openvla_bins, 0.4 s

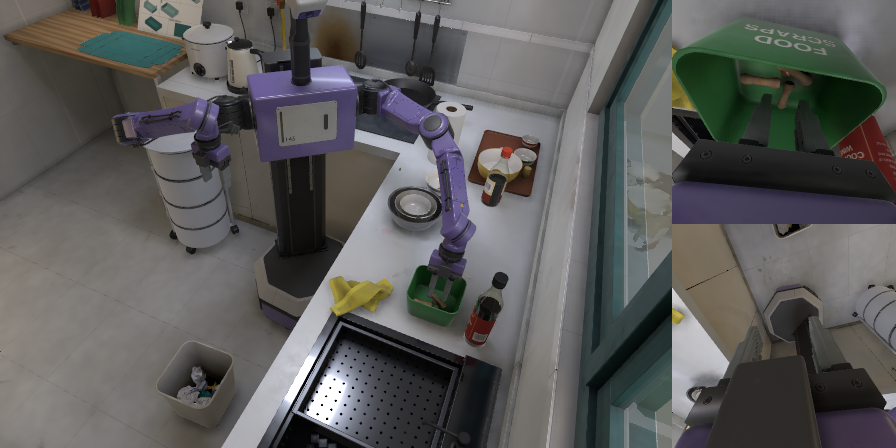R -341 -125 1289, -2 71 70, -87 -36 35, 60. L 293 199 1295, -16 89 44, 91 30 -28, 30. Base. Camera 1899, 2 -71 -70

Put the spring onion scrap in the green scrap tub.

128 128 128 128 128 128 162 128 77 98 129 137 136 81 128 128 128
